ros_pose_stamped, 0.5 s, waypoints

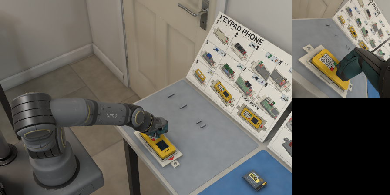R 393 -97 899, -1 1 -100, 100 -1 -1, 0, tips 19 39 69, 14 41 105, 5 37 63. Base. Camera -45 -696 1843, 39 58 -71, 81 -58 -3
pose: {position: {x: 0.3927, y: -0.0974, z: 0.8995}, orientation: {x: -0.712, y: -0.702, z: 0.003, w: 0.007}}
gripper: {position: 0.0000}
thumb: {thumb_x: 0.0192, thumb_y: 0.0386, thumb_z: 0.0690}
index: {index_x: 0.0144, index_y: 0.0409, index_z: 0.1048}
middle: {middle_x: 0.0048, middle_y: 0.0367, middle_z: 0.0631}
base: {forward: 0.0000, left: 0.0000, turn_left: 0.000}

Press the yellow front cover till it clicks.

pose: {position: {x: 0.3941, y: -0.1020, z: 0.8847}, orientation: {x: -0.712, y: -0.702, z: -0.001, w: 0.008}}
thumb: {thumb_x: 0.0183, thumb_y: 0.0383, thumb_z: 0.0687}
index: {index_x: 0.0144, index_y: 0.0405, index_z: 0.1049}
middle: {middle_x: 0.0048, middle_y: 0.0365, middle_z: 0.0628}
base: {forward: 0.0000, left: -0.0004, turn_left: 0.001}
